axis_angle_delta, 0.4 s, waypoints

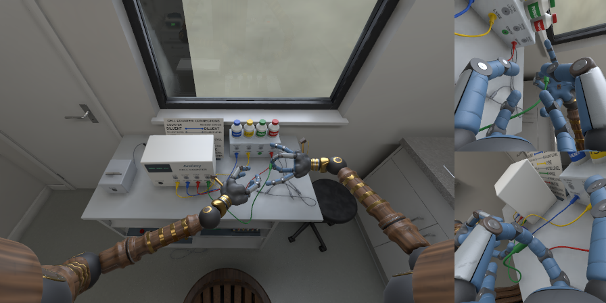R 642 -214 1022, 23 95 -23, -1 -23 -97, 0, tips 0 -8 163, 115 0 177, 0 10 163, -115 0 177. L 572 -106 1010, 77 -60 -22, 45 27 85, 56, tips 0 38 179, 38 0 179, 0 -38 179, -38 0 179. Base. Head 0 50. Camera 112 -2 1745, 64 0 -77, 0 -100 0

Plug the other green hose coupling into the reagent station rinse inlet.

right position: 0.9 3.4 -4.6; rotation: 0.94 0.32 -0.12 10.1; thumb: 0.0 0.9 -0.8; index: -0.2 0.0 0.1; middle: -0.1 -1.6 -1.2; ring: 0.1 0.0 0.1
left position: 1.1 -2.5 -2.6; rotation: -0.97 0.15 -0.17 11.8; gripper: 5.6; thumb: 0.0 0.0 0.0; index: 0.0 0.0 0.0; middle: 0.0 0.0 0.0; ring: 0.0 0.0 0.0
base: 0.0 0.0 0.0
